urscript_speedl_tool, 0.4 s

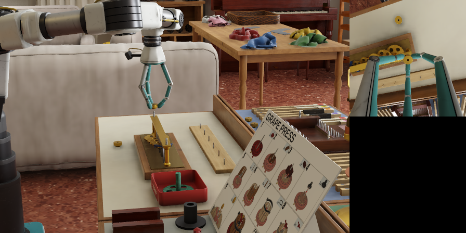R -80 477 1926, -1 100 0, 60 1 80, 22, tips 0 -17 198, 15 9 199, -15 9 199. Camera 616, 0 26 97, 100 2 0

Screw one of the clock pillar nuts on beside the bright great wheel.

speedl(in_tool([0.000, 0.001, 0.002, -0.02, 0.00, 0.00]), a=5)
rq_move(245)
set_thumb([0.000, 0.000, 0.000])
set_index([0.000, 0.000, 0.000])
set_middle([0.000, 0.000, 0.000])
